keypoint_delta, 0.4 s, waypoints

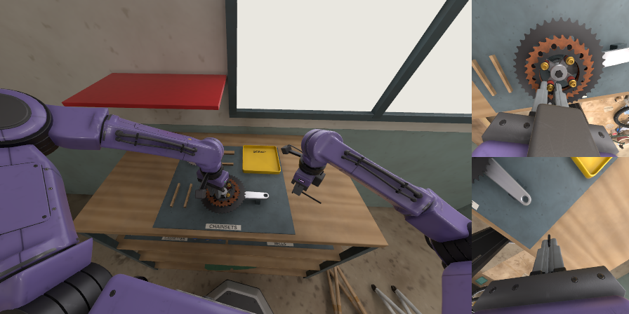R 217 476 301, 0 100 0, 64 0 77, 4. L -75 513 313, 0 100 0, 90 0 -43, 15. Base. Head 13 46. Camera 599, 0 72 70, 100 0 0

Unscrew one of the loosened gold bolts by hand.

R499500499504501505498501498 L500501501469500479529500519 B499500500 E500500
